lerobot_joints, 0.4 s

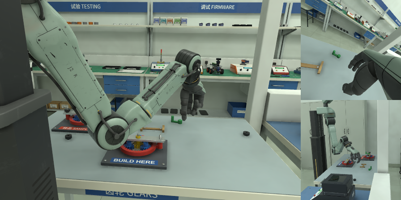R joints 52 20 108 17 -95 -19, 487 -393 108, 1 4 -100, 90 -43 -1, 56, tips 20 18 149, 30 93 150, 8 94 150, -14 48 80. Torso joints 613. Base. Camera -362 -301 415, 96 8 -29, 8 -100 2
{"j1.pos": 52.1, "j2.pos": 19.7, "j3.pos": 108.3, "j4.pos": 17.1, "j5.pos": -95.1, "j6.pos": -19.1, "grip.pos": 49, "thumb_x.pos": 19.8, "thumb_y.pos": 17.9, "thumb_z.pos": 148.8, "index_x.pos": 30.4, "index_y.pos": 92.6, "index_z.pos": 150.0, "middle_x.pos": 7.9, "middle_y.pos": 93.5, "middle_z.pos": 150.1, "ring_x.pos": -13.6, "ring_y.pos": 48.4, "ring_z.pos": 79.8, "t1.pos": 613.3, "forward.pos": 0.0, "left.pos": 0.0, "turn_left.pos": 0.0}

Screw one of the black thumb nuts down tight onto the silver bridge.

{"j1.pos": 54.0, "j2.pos": 27.3, "j3.pos": 93.2, "j4.pos": 10.6, "j5.pos": -84.9, "j6.pos": -13.6, "grip.pos": 37, "thumb_x.pos": 19.7, "thumb_y.pos": 23.6, "thumb_z.pos": 148.8, "index_x.pos": 30.4, "index_y.pos": 86.0, "index_z.pos": 150.0, "middle_x.pos": 7.9, "middle_y.pos": 86.1, "middle_z.pos": 150.1, "ring_x.pos": -13.6, "ring_y.pos": 48.6, "ring_z.pos": 79.1, "t1.pos": 613.3, "forward.pos": -0.1, "left.pos": 0.0, "turn_left.pos": 0.0}
